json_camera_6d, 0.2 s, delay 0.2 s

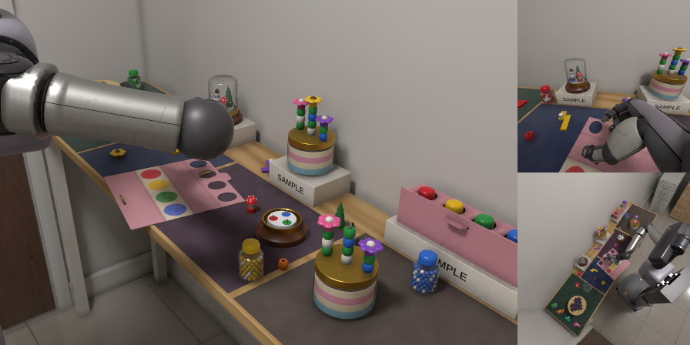R -195 -77 1226, -28 30 91, 93 -13 33, 30, tips 12 10 105, 12 69 105, 5 36 63, -8 34 55. Base. Camera 609, 1 -88 -47
{"arm": {"position": [-0.195, -0.077, 1.226], "rotation": [-0.221, -0.944, 0.246, 0.934, -0.132, 0.333], "gripper": 0.030, "thumb": [0.012, 0.010, 0.105], "index": [0.012, 0.069, 0.105], "middle": [0.005, 0.036, 0.063], "ring": [-0.008, 0.034, 0.055]}, "base": [0.000, 0.000, 0.000]}

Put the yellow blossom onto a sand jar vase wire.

{"arm": {"position": [-0.293, -0.082, 1.282], "rotation": [-0.410, -0.901, 0.141, 0.795, -0.277, 0.540], "gripper": 0.030, "thumb": [0.013, 0.010, 0.104], "index": [0.012, 0.069, 0.105], "middle": [0.005, 0.036, 0.063], "ring": [-0.008, 0.034, 0.055]}, "base": [0.000, 0.000, 0.000]}
